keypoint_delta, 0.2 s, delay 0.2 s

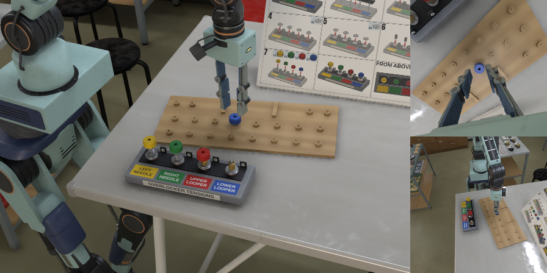R -1 797 1091, 0 100 0, -77 0 64, 35. Base. Camera 870, -5 63 77, 100 8 0

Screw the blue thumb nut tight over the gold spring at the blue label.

R501503503503500503497500496
